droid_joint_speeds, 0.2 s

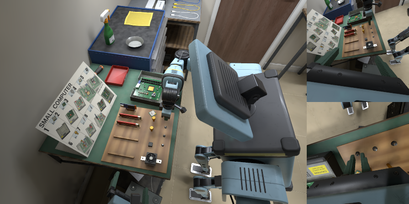R joints 110 34 -82 124 -95 96 -88, 397 -107 34, 1 1 -100, 6 100 1, 17. L joints 11 114 20 101 -15 65 -111, 472 316 247, 14 -80 -58, -87 18 -46, 110. Torso joints 380. Base. Camera 374 424 911, 11 -57 -81, -98 -20 0

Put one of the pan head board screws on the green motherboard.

[-0.05, 0.00, -0.04, -0.01, -0.07, -0.03, -0.01, 0.84, 0.00, 0.00, 0.00, 0.00, 0.00, 0.00, 0.00, 0.00, 0.000, 0.000, 0.000, 0.00]
